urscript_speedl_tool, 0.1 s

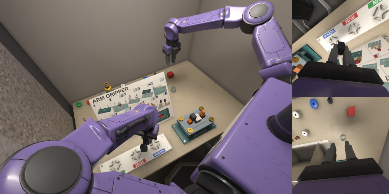R 122 514 716, 0 100 1, 90 -1 44, 30. L -32 609 250, -1 100 0, -96 -1 28, 20. Base. Camera 747, -5 77 64, 100 7 0

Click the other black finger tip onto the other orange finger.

speedl(in_tool([0.000, 0.000, 0.000, 0.00, 0.00, 0.00]), a=5) # right
rq_move(174) # right
speedl(in_tool([-0.200, -0.111, -0.060, 0.00, -0.01, 1.68]), a=5) # left
rq_move(254) # left
set_base([0.000, 0.000, 0.00])
